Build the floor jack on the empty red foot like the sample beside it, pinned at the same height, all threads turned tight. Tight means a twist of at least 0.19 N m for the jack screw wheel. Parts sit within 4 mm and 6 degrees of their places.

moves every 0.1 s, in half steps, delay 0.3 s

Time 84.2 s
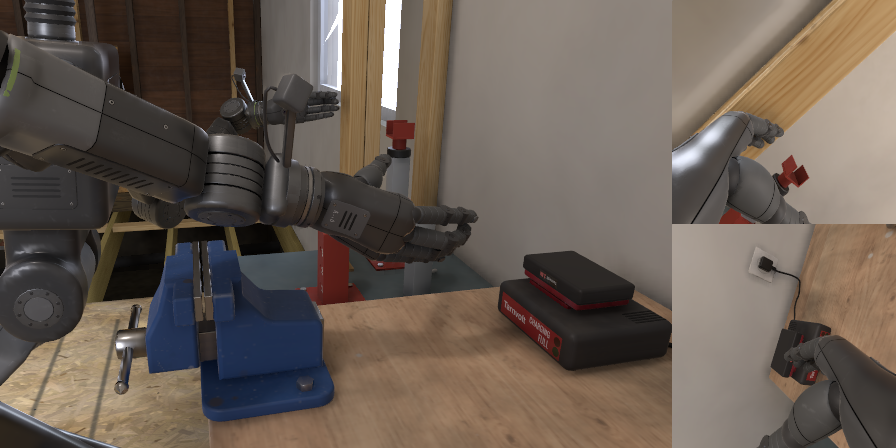C518 R525538396560500580573543446096t515488623i521606624m504606625r487607622l472604602e426495327 L486535578564495423425519437096t515512623i521394624m504394625r487393622l472396602e398591552

hold
R500498500 L503498488504500501500
L507494467512502503500
L515490440521504507500
L520488418527506508500
L523486403531508509500
R502500502 L524486399533508509500
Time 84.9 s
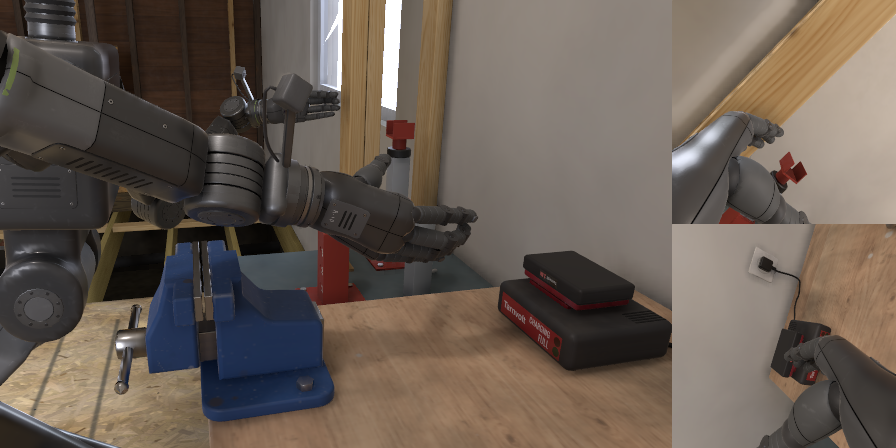C518 R525538396560500580573543446096t515488623i521606624m504606625r487607622l472604602e426495327 L488534572563502422424522439096t515512623i521394624m504394625r487393622l472396602e398591552

L524484399535508510500e519486514
L523486403533506509500e525484516
L518488416529506508500e528484514
L513492437521504507500
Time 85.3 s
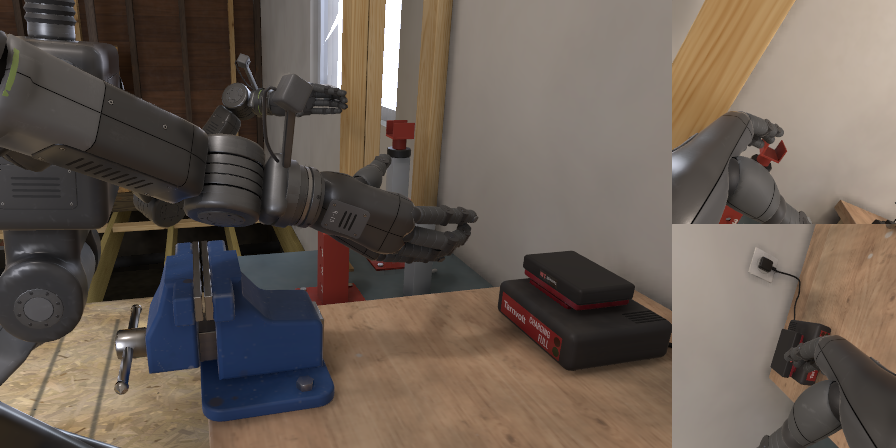C518 R525539396560500580573543446096t515488623i521606624m504606625r487607622l472604602e426495327 L492533552558523422419530449096t515512623i521394624m504394625r487393622l472396602e399590554

L508494463513504505500
hold
hold
hold
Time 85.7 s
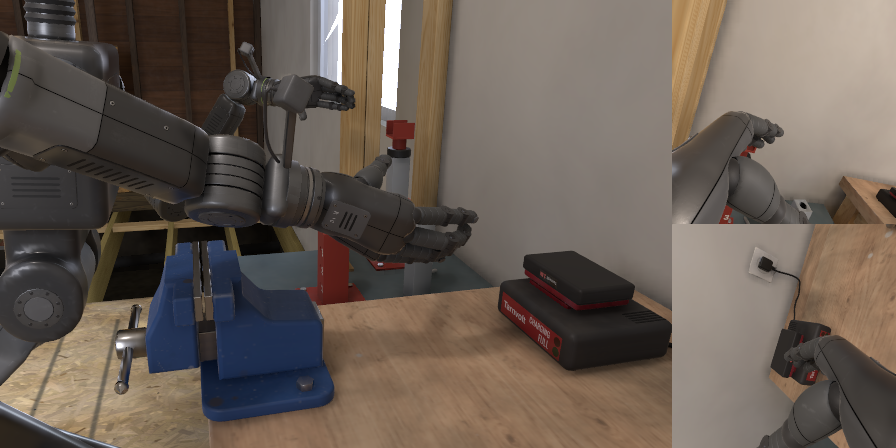C518 R525539396560500580573543446096t515488623i521606624m504606625r487607622l472604602e426495327 L495532539555537425417533456096t515512623i521394624m504394625r487393622l472396602e403587556

hold
hold
L502498502
hold
hold
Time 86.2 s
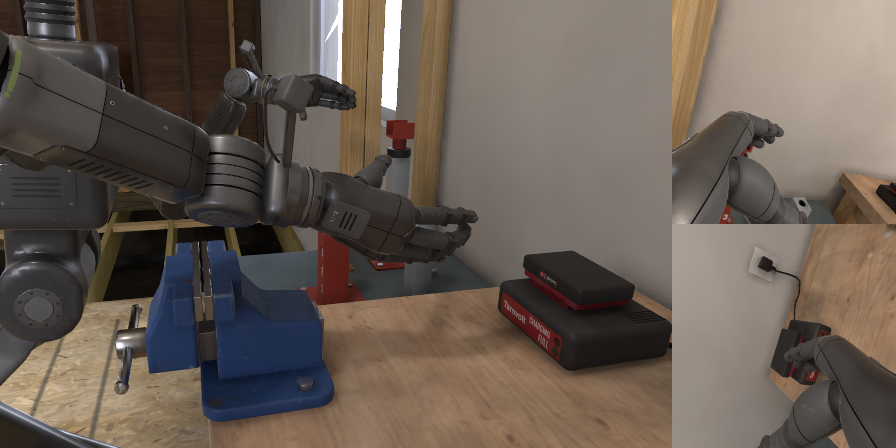C518 R525539396560500580573543446096t515488623i521606624m504606625r487607622l472604602e426495327 L495531538554539425416533457096t515512623i521394624m504394625r487393622l472396602e404587557

hold
L502498502500500498500
L504494499503500497500
L508486491510500492500
L514476483517500487500e514488513
L520468476523502480500e516482520
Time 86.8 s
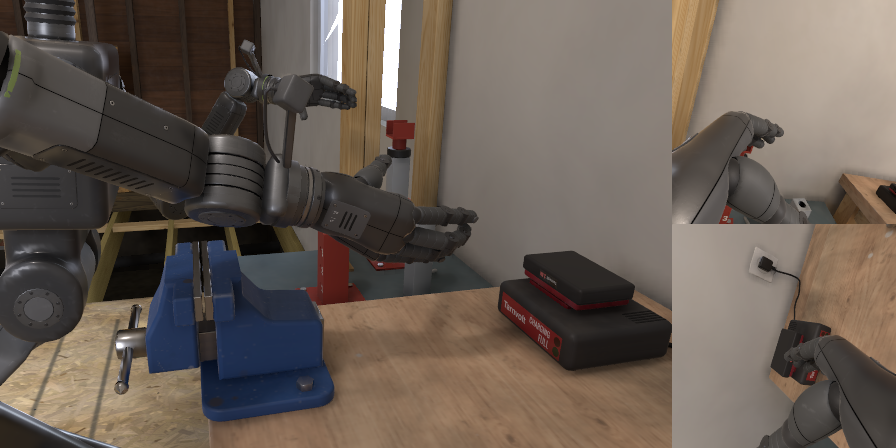C518 R525539396560500580573543446096t515488623i521606624m504606625r487607622l472604602e426495327 L495531538554538425416535457096t515512623i521394624m504394625r487393622l472396602e405586557

L525460469530502476500e522476523
L527452461537502469500e528470522
L527446451543502464500e529464527
L525442442548504459500e531458529
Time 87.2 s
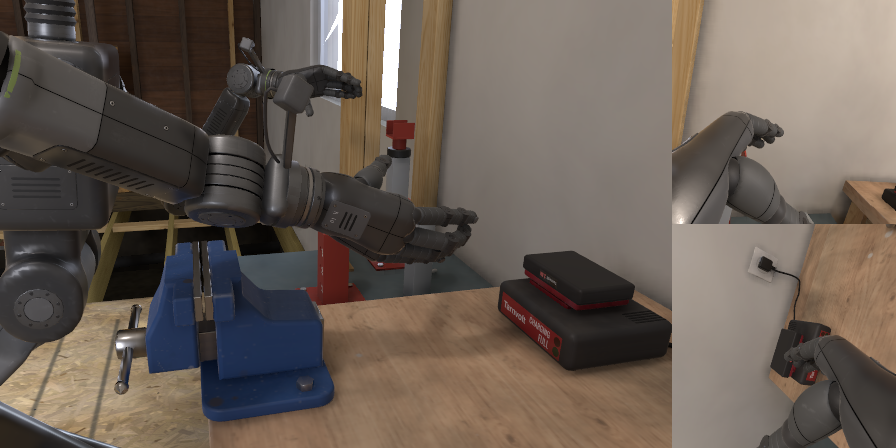C518 R525539396560500580573543446096t515488623i521606624m504606625r487607622l472604602e426495327 L499525533558543431421550465096t515512623i521394624m504394625r487393622l472396602e408583560

L522438435553504454500e532452531
L517438430558504447500e532448533
L511440422563502444500e529442535
L503444419564502438500e527438535
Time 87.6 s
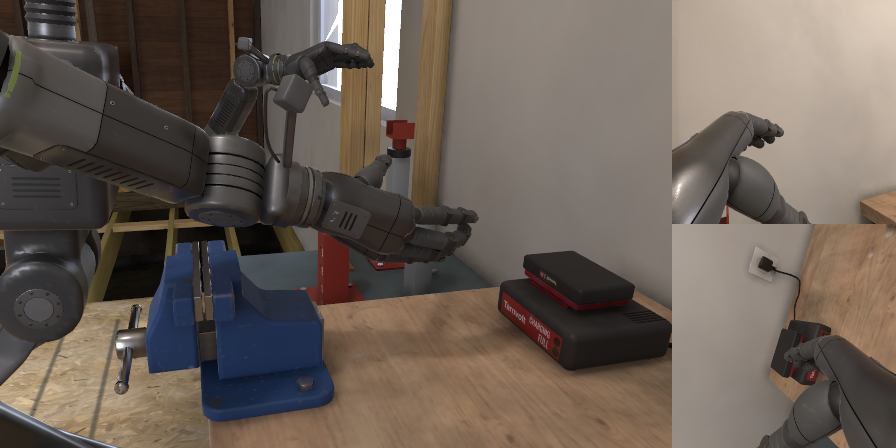C518 R525539396560500580573543446096t515488623i521606624m504606625r487607622l472604602e426495327 L505514522569546444438578488096t515512623i521394624m504394625r487393622l472396602e415575566

L496450415567504437500e525432534
L488462415567506435500e519430535
L479470418568506433500e513426535
L470482420566508430500e507424534
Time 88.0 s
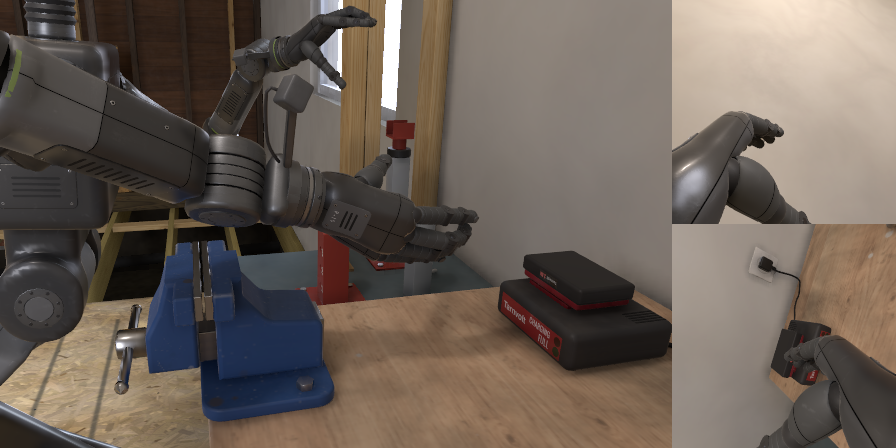C518 R525539396560500580573543446096t515488623i521606624m504606625r487607622l472604602e426495327 L507503507585535462474592528096t515512623i521394624m504394625r487393622l472396602e421562573

L465496425566510430500
L459508432564512432500
L455518443559514433500
L451528453557516435500
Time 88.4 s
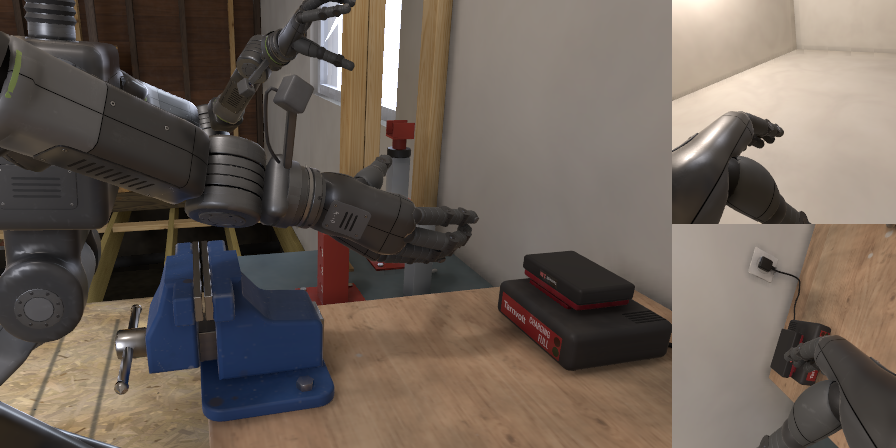C518 R525539396560500580573543446096t515488623i521606624m504606625r487607622l472604602e426495327 L502498490594508468517571569096t515512623i521394624m504394625r487393622l472396602e423548579

L448536464552518438500
L448542475547518445500
L448546483544518448500e475442521
L451546491539518453500e476444515
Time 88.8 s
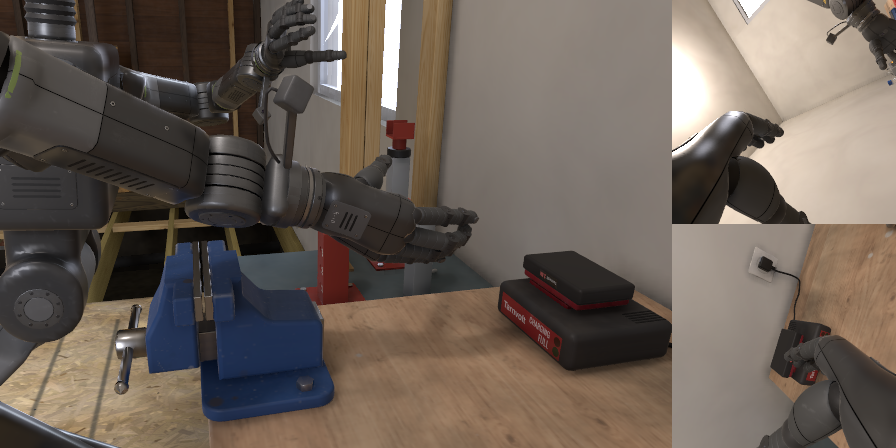C518 R525539396560500580573543446096t515488623i521606624m504606625r487607622l472604602e426495327 L492502479588480457547524585096t515512623i521394624m504394625r487393622l472396602e420535584

L453544500534520458500e474450515
L456542505528518465500e477460509
L459538508525516471500e477466509
L463532508520516476500e480470508
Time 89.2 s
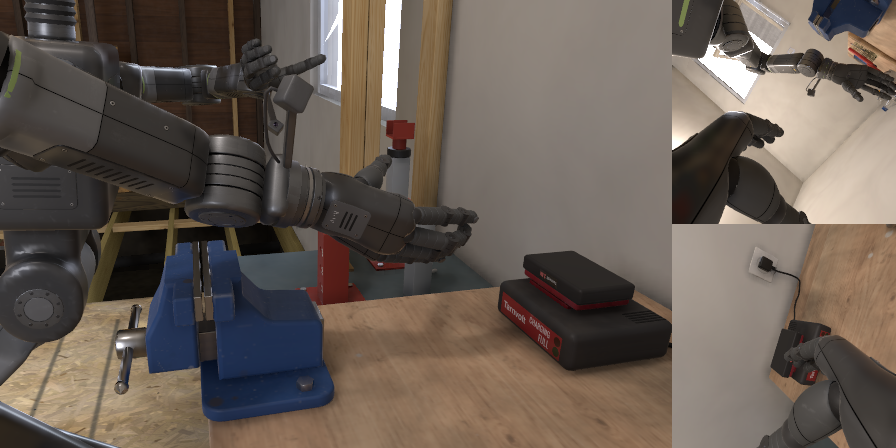C518 R525538396560500580573543446096t515488623i521606624m504606625r487607622l472604602e426495327 L483510476574468441558487581096t515512623i521394624m504394625r487393622l472396602e417527587

L469528510517514479500e482476506
L478522508512510484500e489484504
L484516507508508490500e494488501
L491508504505504495500
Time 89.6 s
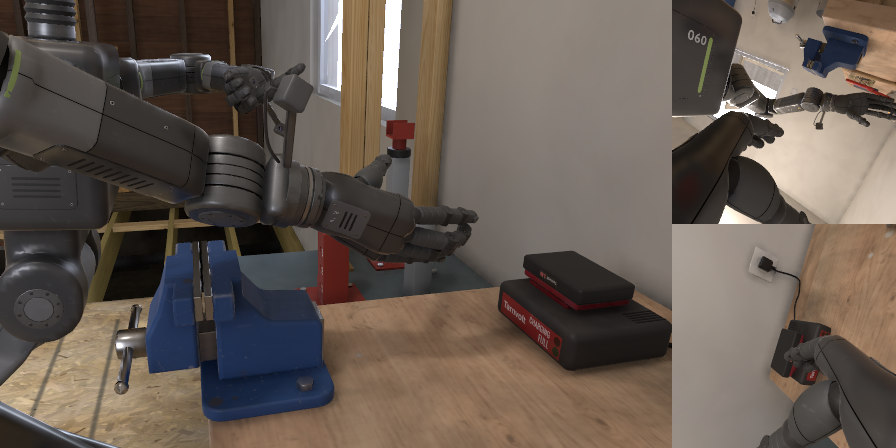C518 R525538396560500580573543446096t515488623i521606624m504606625r487607622l472604602e426495327 L473518477559464427561461569096t515512623i521394624m504394625r487393622l472396602e411519589

hold
L500500502500500500500
hold
hold
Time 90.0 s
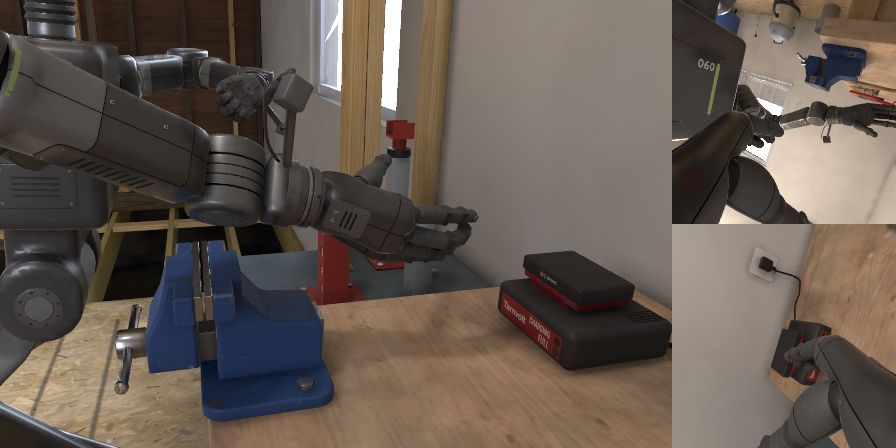C518 R525539396560500580573543446096t515488623i521606624m504606625r487607622l472604602e426495327 L471520478554464424561455565096t515512623i521394624m504394625r487393622l472396602e410517589

hold
R502496500504502501500
R508496500512504503500
R516494501525508505500
R524492501541512509500e514542491
R532492503554516514500e519556488
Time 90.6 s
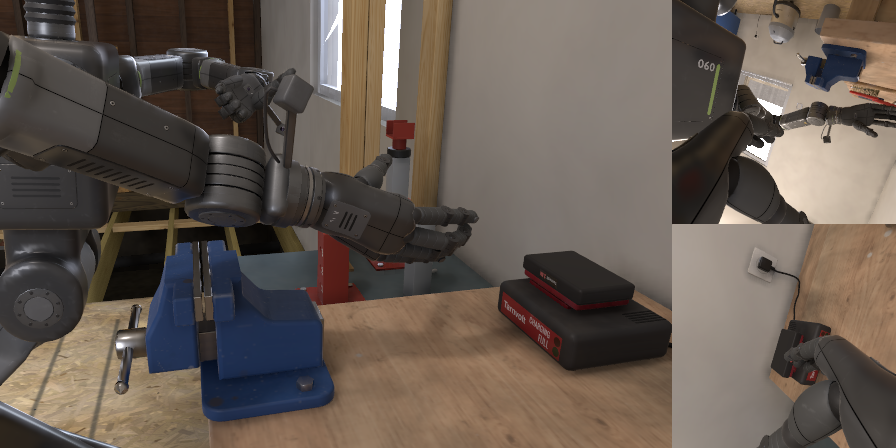C518 R526538396561497579572545447096t515488623i521606624m504606625r487607622l472604602e426496327 L471520478554464424561455565096t515512623i521394624m504394625r487393622l472396602e410517589

R539494508568520519500e529568488
R545496518579520523500e546572496
R550498533588518529500e559578502
R551500550591514534500e569576513
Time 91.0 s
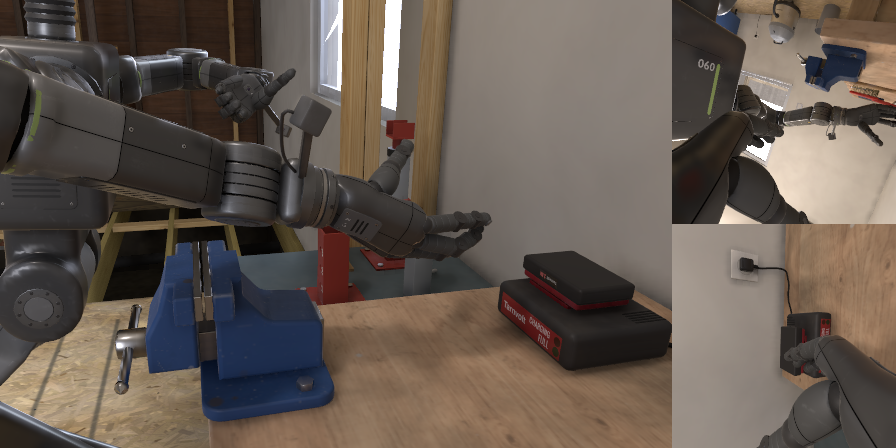C518 R532536395570477568562567460096t515488623i521606624m504606625r487607622l472604602e431506325 L471520478554464424561455565096t515512623i521394624m504394625r487393622l472396602e410517589

R550498570596512539500e583574522
R547496588597510545500e593560532
R540488607594506549500e602544549
R530482625591504554500e608530560
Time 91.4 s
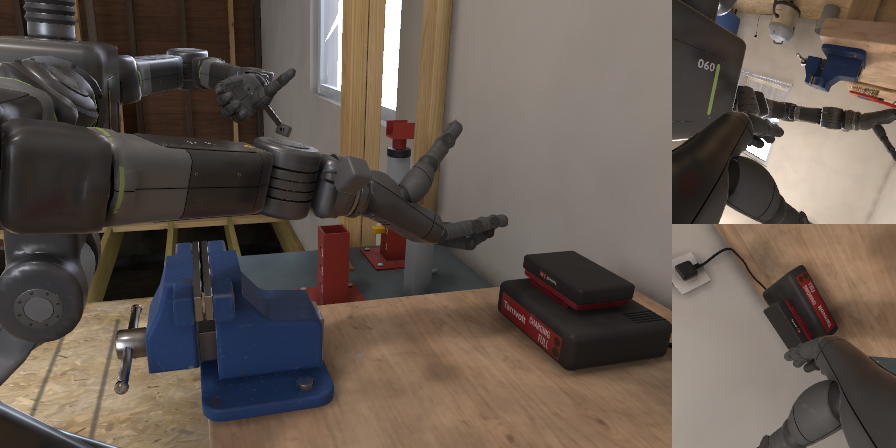C518 R543536403583460539541591506096t515488623i521606624m504606625r487607622l472604602e444521327 L471520477554464424562455565096t515512623i521394624m504394625r487393622l472396602e410518589

R519472631587506560500e608516570
R507460628579508562500e602496577
R491454627570510564500e595476582
R473450625560510564500e584462584
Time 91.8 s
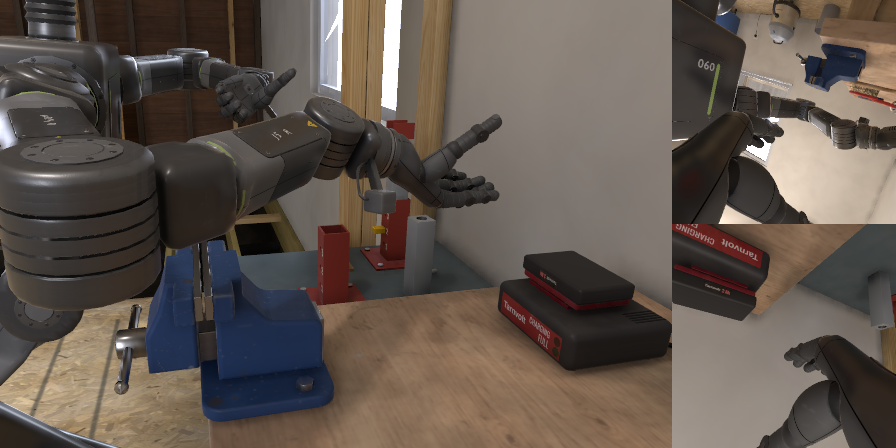C518 R550533425597478513510579561096t515488623i521606624m504606625r487607622l472604602e465528339 L471520478554464424561455565096t515512623i521394624m504394625r487393622l472396602e410517589

R456450617548508562500e571452581
R447452605537506555500e557448578
R441456594528506549500e546446573
R440462577520506541500e533446564
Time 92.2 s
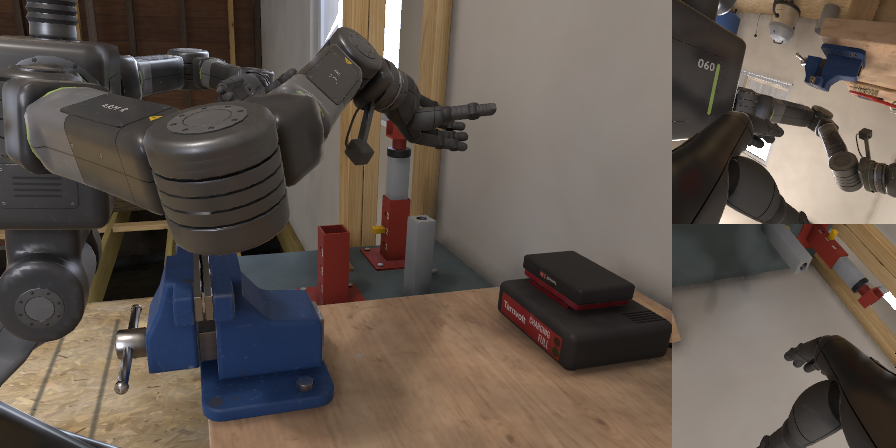C518 R548527447599513505489549586096t515488623i521606624m504606625r487607622l472604602e479524351 L471520478554464424561455565096t515512623i521394624m504394625r487393622l472396602e410517589

R447468558514504532500e522458550
R456476542507504524500e514464538
R470482526505502515500
R483492513
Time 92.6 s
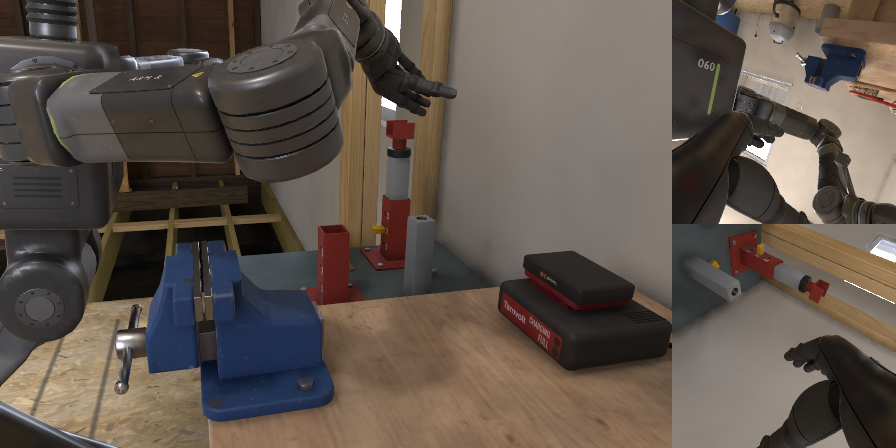C518 R535520466589545506480527594096t515488623i521606624m504606625r487607622l472604602e490511368 L471520478554464424561455565096t515512623i521394624m504394625r487393622l472396602e410518589

R494496501502500502500
R498498498
hold
hold
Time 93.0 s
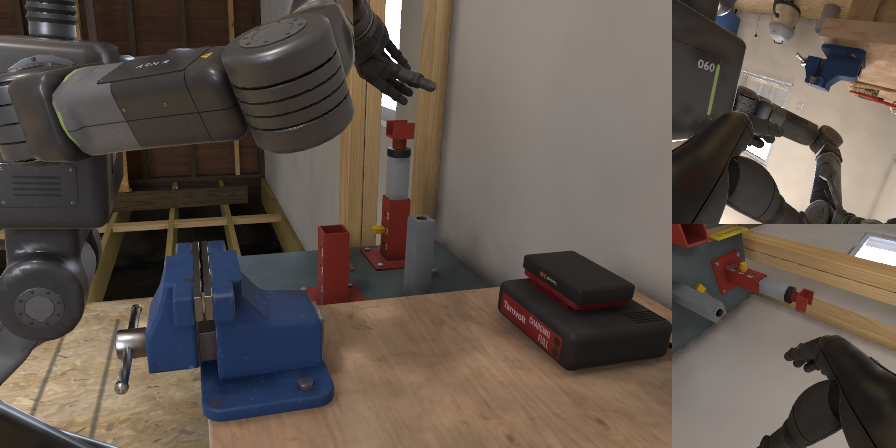C518 R531518470586551506480523595096t515488623i521606624m504606625r487607622l472604602e491508371 L471520478554464424562455565096t515512623i521394624m504394625r487393622l472396602e410517589

hold
hold
R497496497
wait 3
B500500499
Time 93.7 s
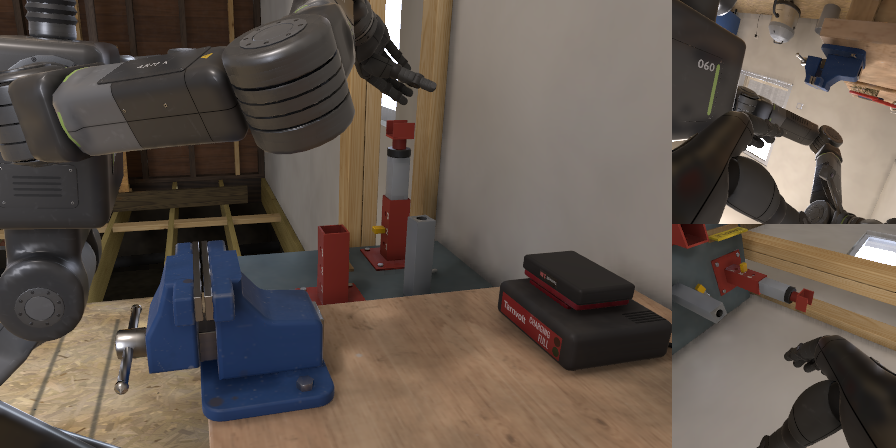C518 R531518469586551506480523595096t515488623i521606624m504606625r487607622l472604602e491508371 L471520478554464424562455565096t515512623i521394624m504394625r487393622l472396602e410517589

B501501492
B502503478
R498498500 B503504461
B504506447
B506507437
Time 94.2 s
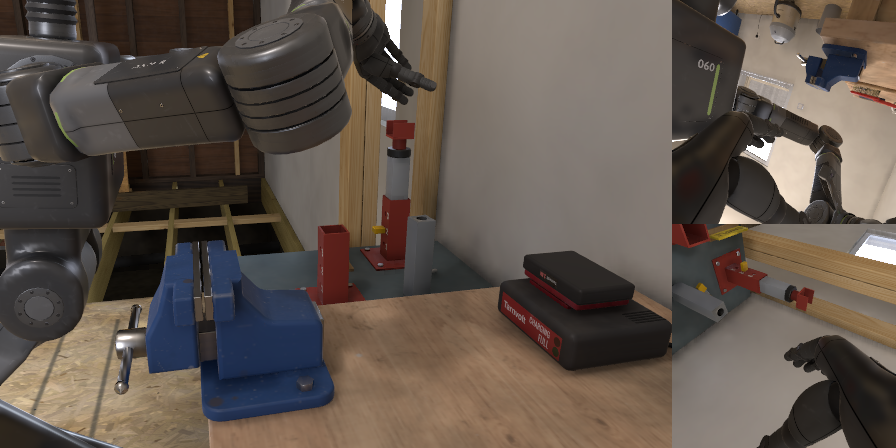C518 R531518466586551504482523596096t515488623i521606624m504606625r487607622l472604602e488508369 L472520476552464422563455563096t515512623i521394624m504394625r487393622l472396602e414517589

B507508429
B507508428
B506508429
B505507437
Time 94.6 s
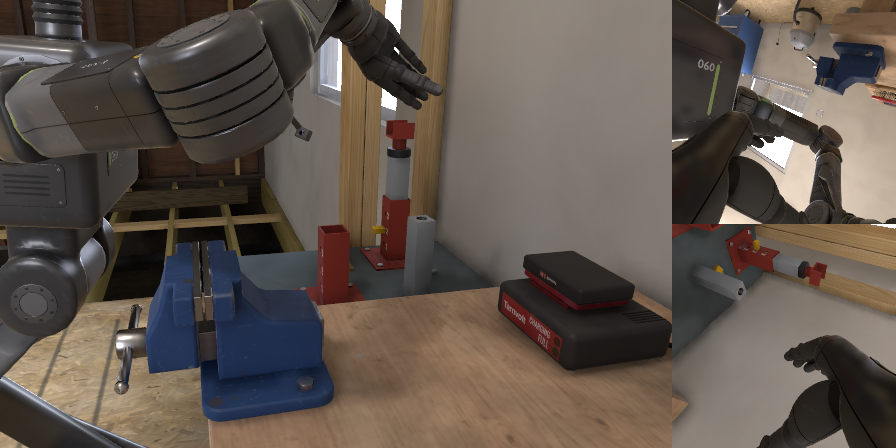C518 R532518445585551489499523597096t515488623i521606624m504606625r487607622l472604602e473508357 L476520466538464415573455551096t515512623i521394624m504394625r487393622l472396602e438517587

B505505447
B504504459
B502503475
hold
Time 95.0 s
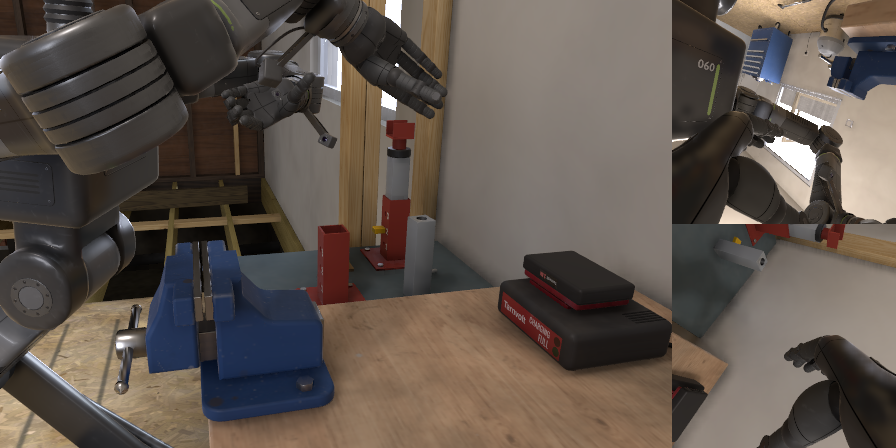C518 R529518423582551473517523596096t515488623i521606624m504606625r487607622l472604602e455508347 L478520453521464409582455536096t515512623i521394624m504394625r487393622l472396602e464517580

hold
hold
hold
hold
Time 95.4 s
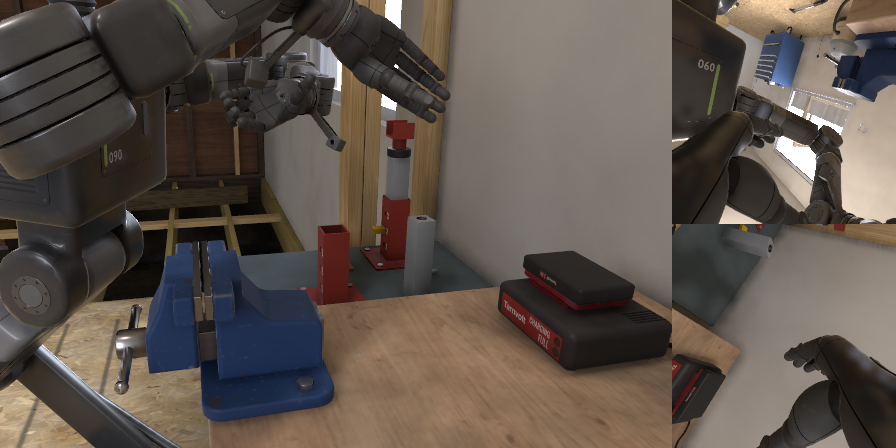C518 R528518418580551469522523595096t515488623i521606624m504606625r487607622l472604602e450508345 L478520450517464408583455533096t515512623i521394624m504394625r487393622l472396602e470517577

hold
Lr500504501
Li501500500m501500500r500524499l501512505
Li502500500m502500500r501558481l504543504
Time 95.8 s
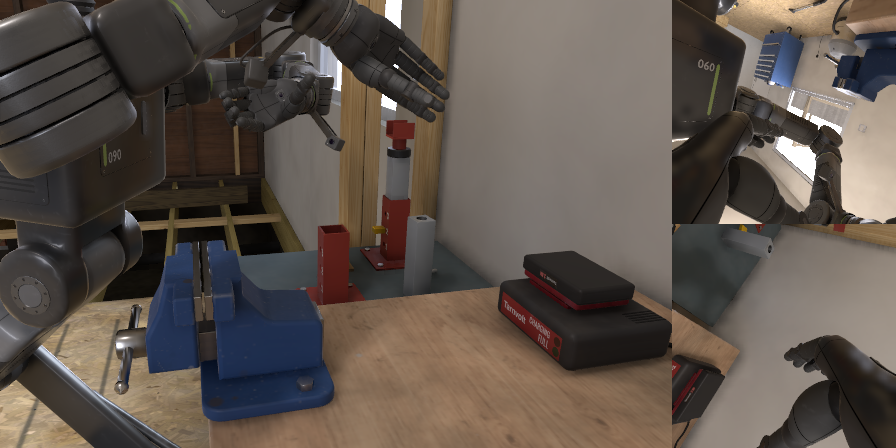C518 R528518418580551469522523595096t515488623i521606624m504606625r487607622l472604602e450508346 L478520450517464408583455533096t515512623i521394624m504394625r487393622l472396602e469517577

Li502500500r502559455l507563480
Lr503537450l506550456
Lr502511468l502522458
Ll500502477
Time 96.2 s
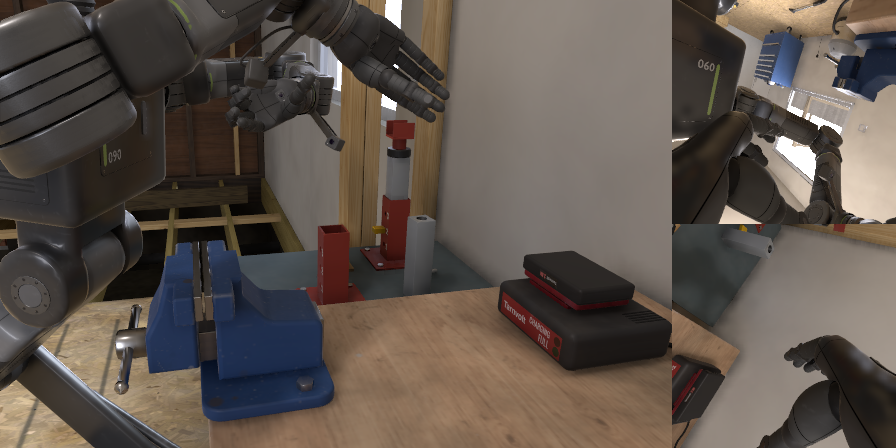C518 R528518418580551469522523595096t515488623i521606624m504606625r487607622l472604602e450508346 L478520451517464408583455533096t515512623i523395624m506394625r488450602l476440605e469517577

Ll500499492
R499498504500498500500t500504501i500497501m500496500r500496500l500497502 L499500504502500500500t500497501i501507501m500504500r500499495l501499496
R504502516498494502500t500509501i500491501m500491500r500491500l500493504 L501506514510502498500t500491501i500512501m500509500
R509508531497488507500t500510501i500489501m500488500r500488500l500491504 L505512530521502495500t500489501i500514501m500512500
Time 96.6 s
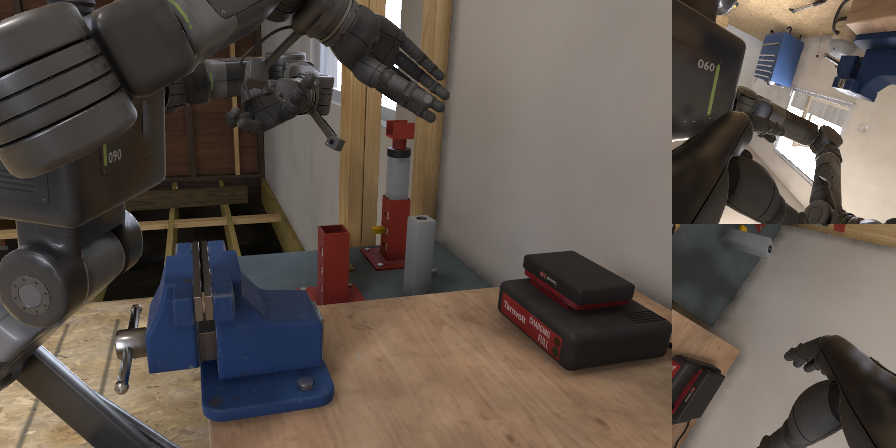C518 R528518418580551469522523595096t515488623i521606624m504606625r487607622l472604602e450508346 L478520451517464408583455533096t515512623i523394624m506394625r490461570l478462562e469517577

R515516546496482511500t500513500i500488500m500488500r500488500l501491504 L506518544531504493500t500489500i500512500m500512500
R519520557497478513500t500503500i499500500m500499500r500495500l500496502 L508522552537506492500t500489500i500511500m500512500
R523522565495474513500t500513501i500495501m500497500r500495500l500496502 L508526554539506493500t500488500i500511500m500512500
R525522566495472515500t500503500i500497500m500497500 L510526555541506493500t500486500i500505500m500512500
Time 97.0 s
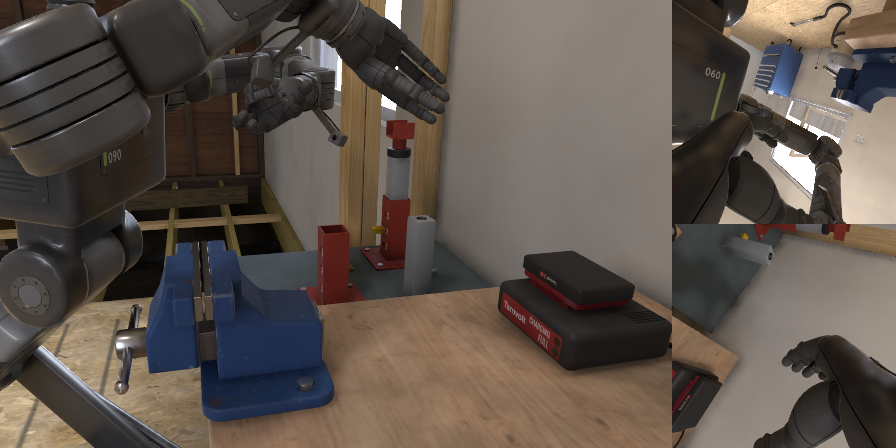C518 R530520423580554474514525596079t515500624i521593626m504594625r488594622l472595607e454508349 L479523456515476404582449526078t515501624i523410626m506406625r490460566l479461560e465512580

R525524566495472515500i500497500m500495500 L510526555541506493500i500505500m501505500
R523522566497474515500i500499499m500496500 L510526553541506491500t500496500i500503500m501505500
R523522566497474515500t500507500i500499500m500498500 L510526551541504491500t500501500i500501500m500501500e484466502
R523522566495474515500t500499500i500501500 L509526549541504491500t500493499i500504499m500506499r500500499l500500499
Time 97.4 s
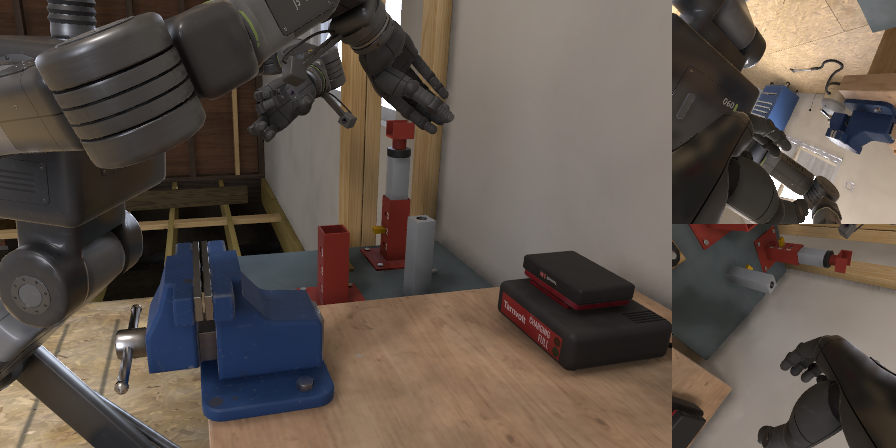C518 R535525437578562487493529596068t515506625i521590626m504590625r488589622l472591609e463509359 L481530467510502400580441507051t515486624i523420626m506420625r490460566l479461560e460505583

R526524568495474515500t500498500i500499500 L509526549541506493500t500498500i500501500m500501500r499500500l500499500
R524526568497474515500e536504578 L509526549541506493500t500493499i500504499m500504499r500500499l500500499
R524530570497474515500 L509526549541506493500t500502500i500499500m500499500r500500501l500500501
R521534573499476515500 L507526550543506490500
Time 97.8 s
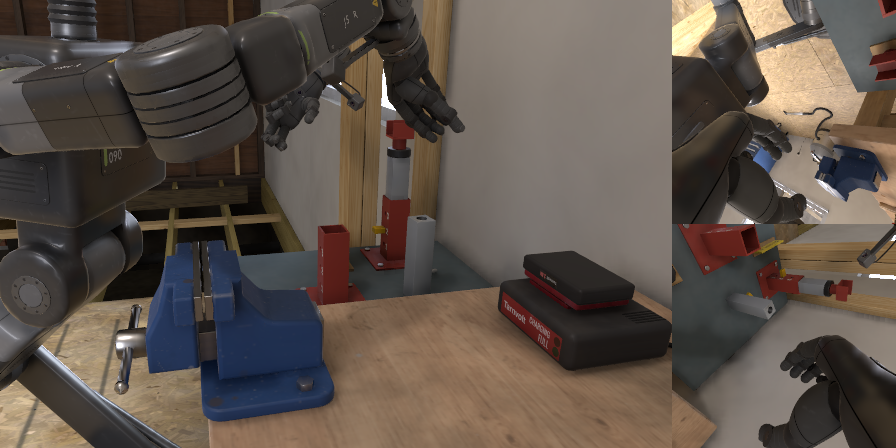C518 R540530449572569497475530592066t515508625i521590626m504588625r488589622l472591609e469511369 L483536476508525404577437490044t515482624i523423625m506423625r490460566l479461559e457501584

R516540572499480515500 L507526550541506491500
R512544571501484514500 L509526549541506491500
R507548568503490514500 L509526547541504493500
R501554567505494513500e507516568 L508528545541506493500
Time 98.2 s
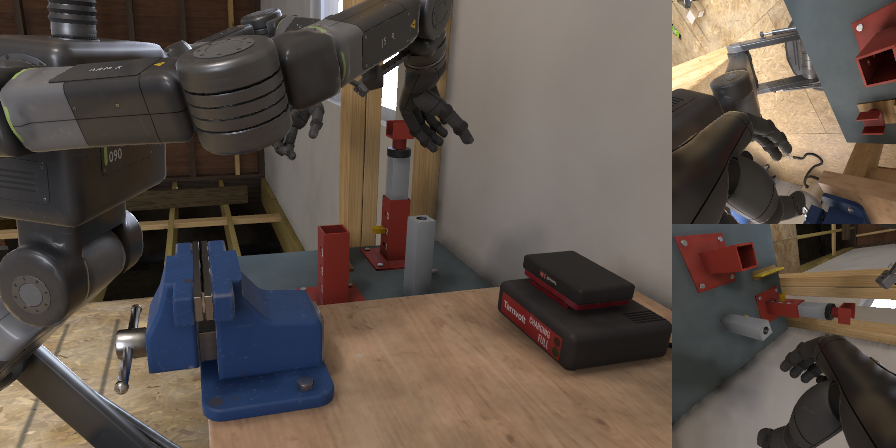C518 R545538466563577509455527585068t515505625i521588626m504588625r488589622l472591609e477513390 L486543489506554416572439466045t515483624i523423625m506423625r490460566l479461560e457495582

R496558562507496513500e505506556 L508528545541506493500e513486485
R493558559509500510500e502504547 L507528548541506491500e513492485
R490562556510506510500e502510536 L507528548541504491500
R484564555510508510500e501522531 L507528548543506490500
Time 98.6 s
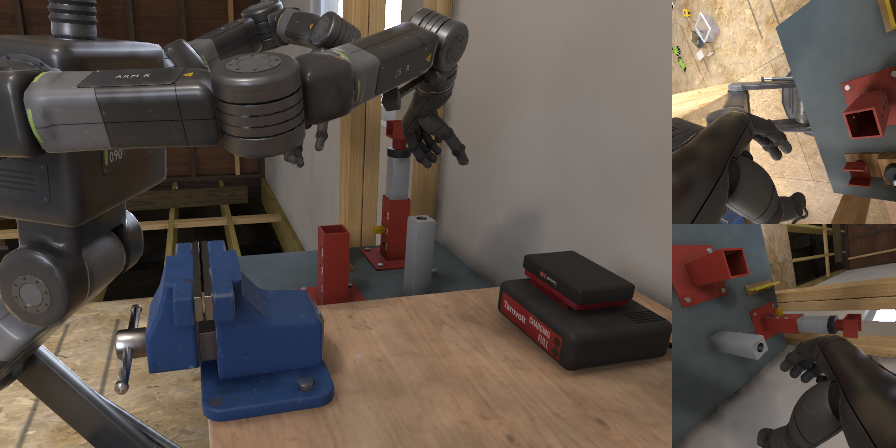C518 R546549481554583515448519583068t515505625i521588626m504588625r488589622l472591609e479516404 L488550499506575434567448447046t515483624i523423625m506423625r490460566l479461560e459491579

R481566550510512510500e501536522 L508528545541506493500e522490479
R476568547512514509500e499544515 L508528545541506493500e523504483
R476566540512516508500 L508532545541504493500
R477556534512516506500 L508532545541506491500
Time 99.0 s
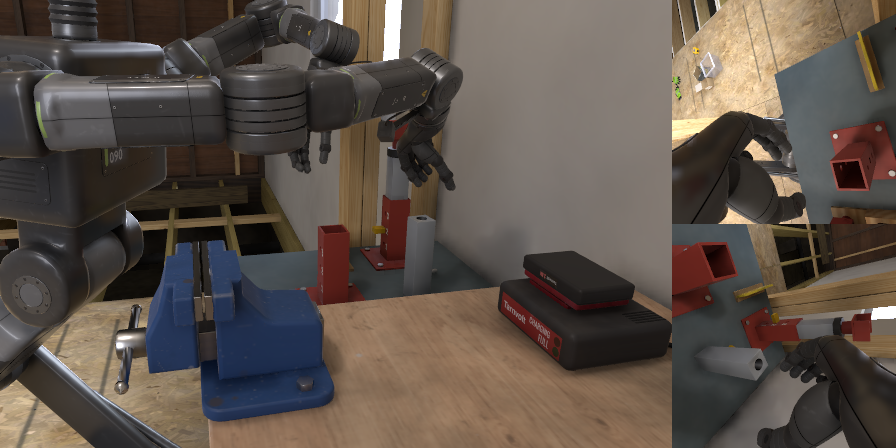C518 R543562492549586517451510587068t515505625i521588626m504588625r488589622l472591609e479520410 L490557510509590457562461431046t515483624i523423625m506423625r490460566l479461560e462489576

R480544527509512504500 L507532548541506491500
R485528516507508503500 L507530548541506491500
R492514508502504502500 L506530546541504491500
L505528540537504492500
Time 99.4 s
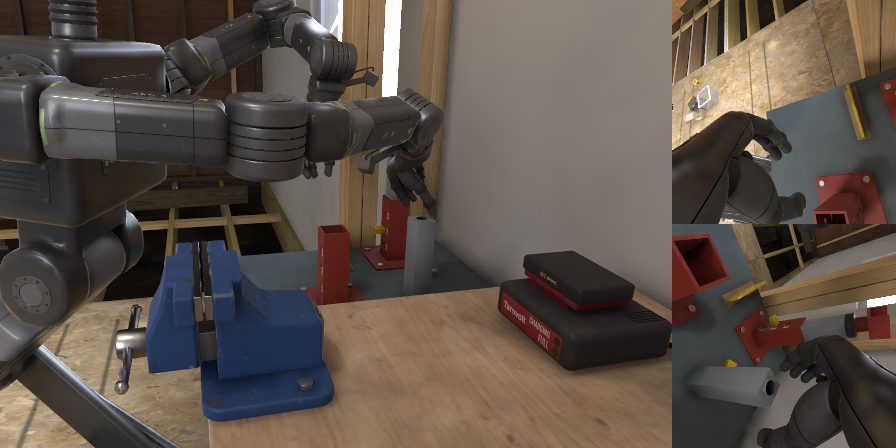C518 R539575499547586519460501592068t515505625i521588626m504588625r488589622l472591609e479528410 L492564521513598483557479421046t515483624i523423625m506423625r490460566l479461560e466489572

R498498498 L505522532529504493500
L503514522521504495500
L500506510
L498500502504500499500
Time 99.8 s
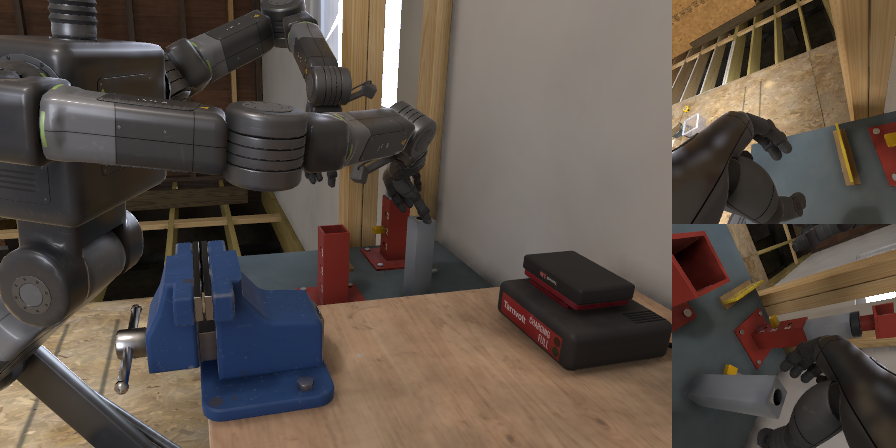C518 R538577501546587519462500592068t515505625i521588626m504588625r488589622l472591609e479529411 L494570530518598507554496416046t515483624i523423625m506423625r490460566l479461560e471489566

hold
hold
hold
hold
hold
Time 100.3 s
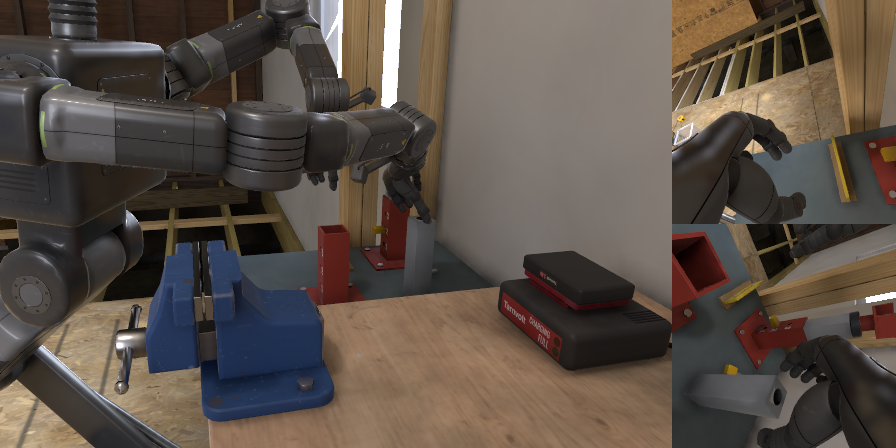C518 R538577500546587519462500592068t515505625i521588626m504588625r488589622l472591609e479529411 L494571532519597512553500415046t515483624i523423625m506423625r490460566l479461560e472489565

L495496495
R497496497
L495498497
hold
R498498498
hold
R500506500t500504500i500496500m500495500r500495500l500495501
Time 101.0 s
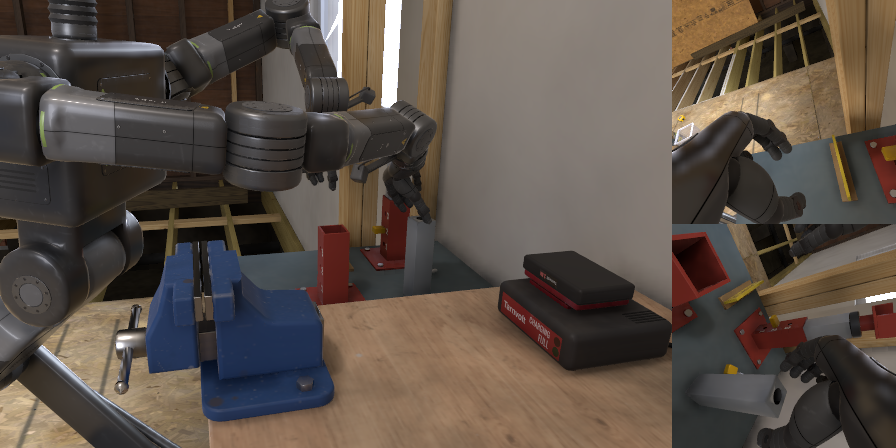C518 R538576500546587519462500592068t515505625i521588626m504588625r488589622l472591609e479529410 L494571532519597512553500415046t515483624i523423625m506423625r490460566l479461560e472489565

R504520501500502500500
R509536504t500504500i500496500m500495500r500495500l500496500
R513542503t500504500i500496500m500495500r500495500l500497499
R513544503502502500500t500504500i501500500m500495500r500495500l500497500
R511540504t500504500i500502500m500501500r500495500l500495500
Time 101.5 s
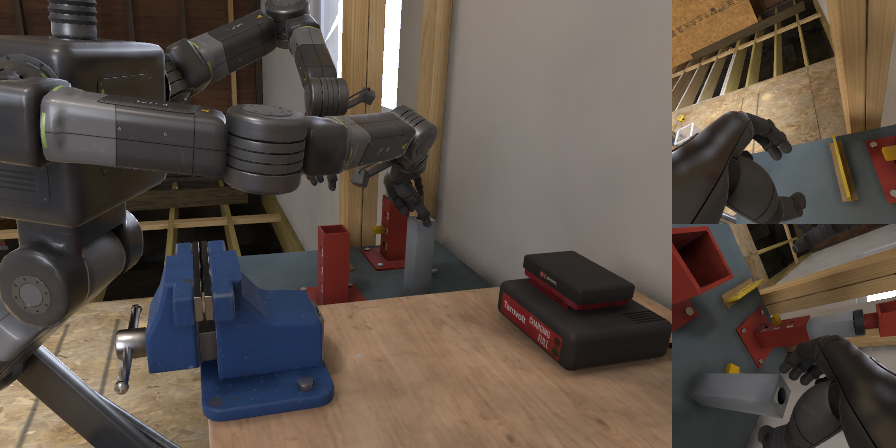C518 R540580501546587518463500593061t515509625i521585626m504584625r488584622l472586610e479532412 L494571532519597512553500415046t515483624i523423625m506423625r490460566l479461560e472489565

R509532502t500504500m500502500r500495500l500495500
Rt500504500i500501500r500499500l500496500
R500502498t500504500r500501500l500495500
Rt500504500r500501500l500495500
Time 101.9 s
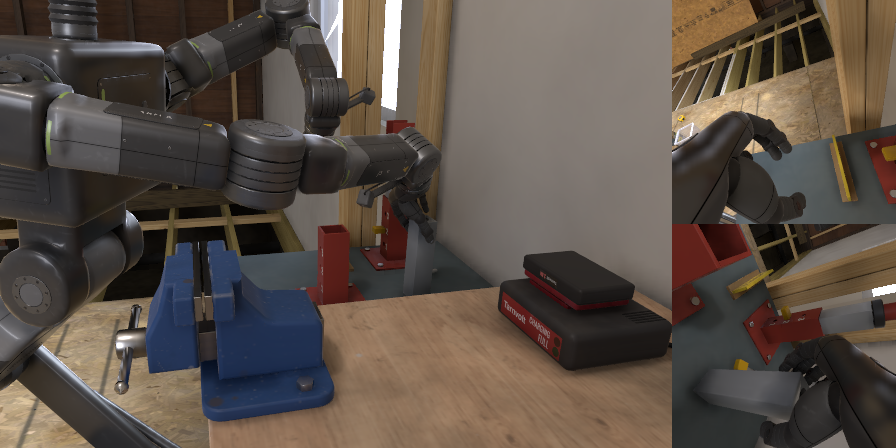C518 R542589502546587519463499593055t515513625i521585626m504583625r488579622l472580609e477537417 L494571532519597512553500415046t515483624i523423625m506423625r490460566l479461560e472489565

Rt500504500l500495500
Rt500504500l500501500
Rt500504500
Rt500504500l501502500
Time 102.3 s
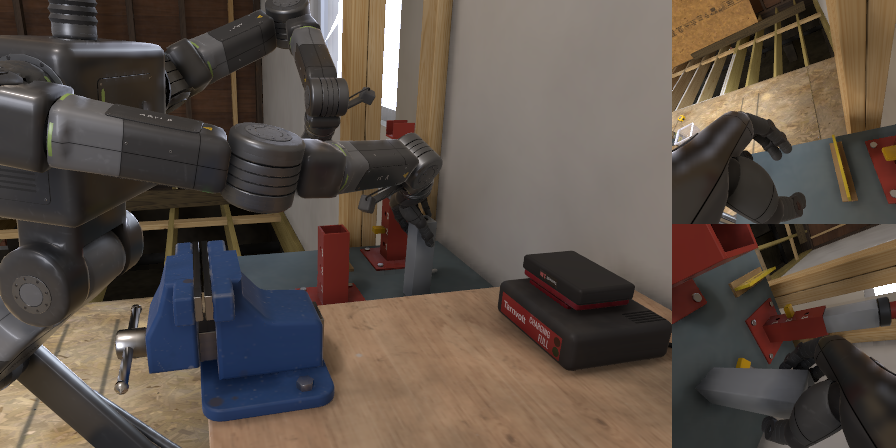C518 R543590502547586519463500593051t515518625i521585626m504583625r488580622l472575609e477538418 L494571532519597512553500415046t515483624i523423625m506423625r490460566l479461560e472489565

Rt499504500
Rt499504500
Rt500504500
Rt500504500
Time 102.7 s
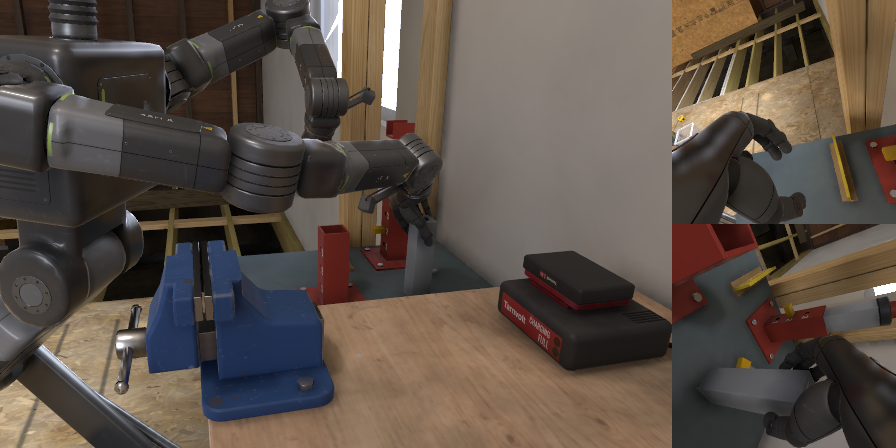C518 R543590502547587519463500593046t515523625i521585626m504583625r488580622l472577609e477538418 L494571532519597512553500415046t515483624i523423625m506423625r490460566l479461560e472489565

Rt500504500
hold
Rt500503499i500498500m500499500l500504500
Rt501515495i500491499m500495499r500498500
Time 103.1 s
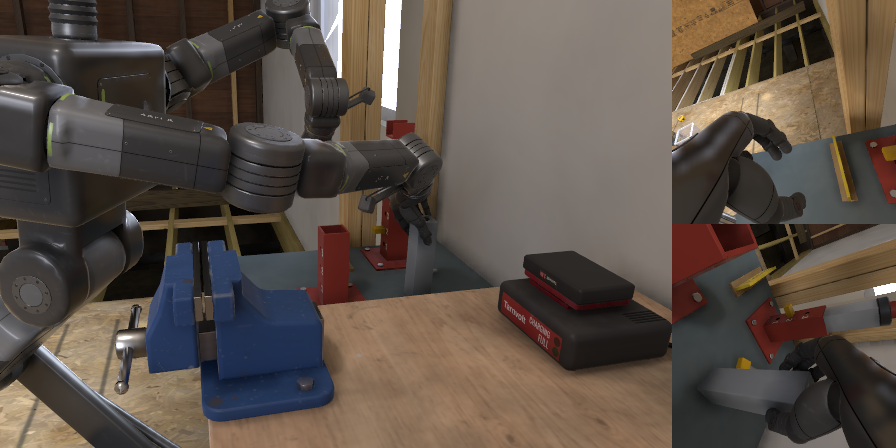C518 R543590502547587519463500593042t515527625i521585626m504583625r488580622l472577609e477538418 L494571532519597512553500415046t515483624i523423625m506423625r490460566l479461560e472489565

Rt503527490i499485499m500491499r500496499
Rt503530487i499483498m500490498r500495499l500499500
R498496498t503529488i500482498m500490498r500494499
hold
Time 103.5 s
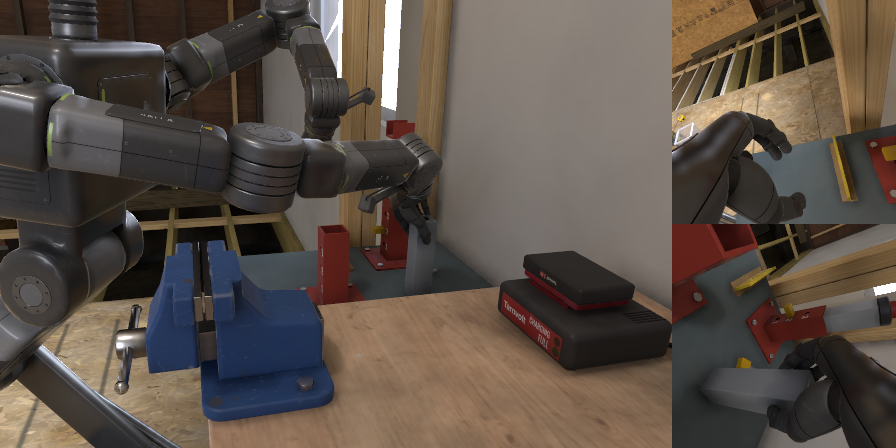C518 R543590502547587519463500593036t516531624i521583625m504582625r487580622l472581609e477538418 L494571532519597512553500415046t515483624i523423625m506423625r490460566l479461560e472489565

Rm501489498l500499500
Rt502528488
hold
Rt500522492i500486499m500492499r501495499
Rt500519494i500488499m500493499r501496500
hold
